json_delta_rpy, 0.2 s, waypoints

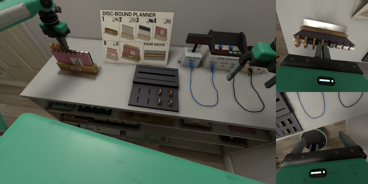R 486 -270 1012, 0 0 -100, 0 -100 0, 110. L 567 546 935, 0 1 -100, 7 -100 -1, 4. Base. Camera 124 20 1328, 55 16 -82, 27 -96 0

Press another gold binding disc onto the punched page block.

{"right": {"position": {"x": 0.3, "y": 0.0, "z": -0.2}}, "left": {"position": {"x": 1.1, "y": 0.7, "z": -3.9}, "rotation": {"roll": -0.1, "pitch": 0.0, "yaw": 0.0}, "grip": 0.00}, "base": {"forward": -0.1, "left": 0.0, "turn_left": 0.0}}
